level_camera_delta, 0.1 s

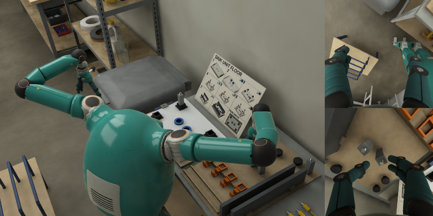R 320 1180 1073, 0 100 1, -94 0 34, 41, tips 0 -30 145, 12 28 147, -12 29 146. L -494 1082 1466, 0 100 0, 84 0 -55, 126, tips 0 75 145, 12 -74 147, -12 -74 147. Base. Camera 2158, -6 64 77, 100 9 0

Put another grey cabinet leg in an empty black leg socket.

R500501501500501500499t500500500i500500500m500499500 L500500500 B500500500
